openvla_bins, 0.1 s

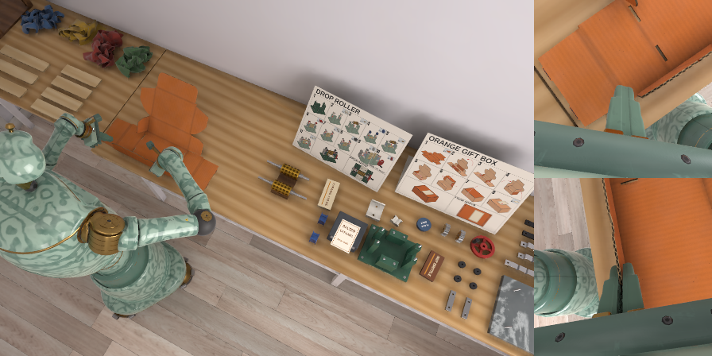R -471 -54 1635, -51 9 85, 46 -81 36, 3. L -687 -171 1679, 42 17 89, 28 91 -30, 0. Base. Camera 1527, -2 -40 -92

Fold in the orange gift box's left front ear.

128 128 128 128 128 128 0 125 141 126 121 127 121 0 128 128 128
